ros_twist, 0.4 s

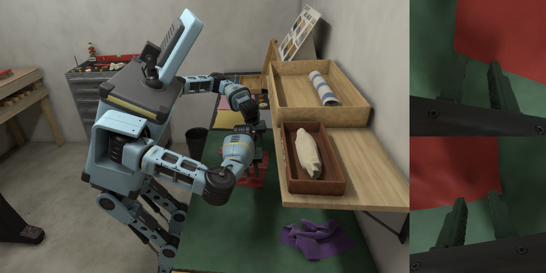R 487 -27 63, 17 -1 -99, 98 -14 17, 27. L 521 211 63, 24 -1 -97, -96 16 -23, 26. Base. Camera 463 -976 833, -15 84 -52, 99 13 -8

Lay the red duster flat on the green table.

right_twist: {linear: {x: 0.011, y: -0.003, z: -0.010}, angular: {x: 0.00, y: 0.08, z: 0.00}}
right_gripper: {position: 0.027}
left_twist: {linear: {x: 0.015, y: -0.003, z: -0.007}, angular: {x: 0.01, y: 0.10, z: 0.00}}
left_gripper: {position: 0.026}
cmd_vel: {linear: {x: 0.000, y: 0.000}, angular: {z: 0.000}}
